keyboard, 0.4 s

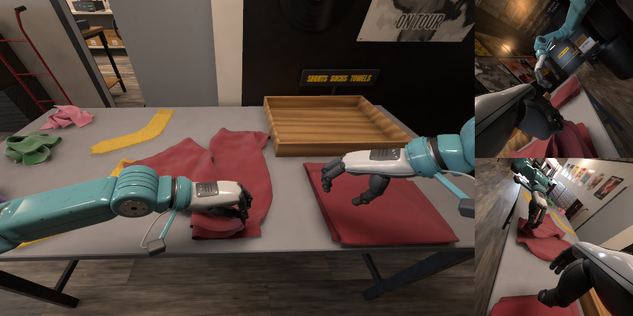R 228 329 242, -7 100 5, -82 -8 57, 45, tips 15 17 125, 21 76 125, 4 77 126. L 14 376 222, 47 87 11, -85 49 -21, 0, tips 13 -37 124, 21 -48 125, 4 -48 126. Base. Head 0 43. Camera 1278, 0 68 73, 100 0 0

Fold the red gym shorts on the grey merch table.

R> x1 L> d23 f38
